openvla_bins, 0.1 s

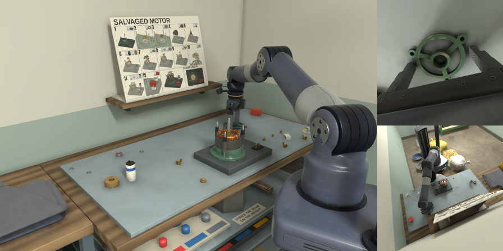R 205 -11 1421, 0 94 35, 39 -32 86, 110. Base. Camera 514, 0 -94 -35

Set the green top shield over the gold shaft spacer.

128 128 128 128 130 129 162 128 128 128
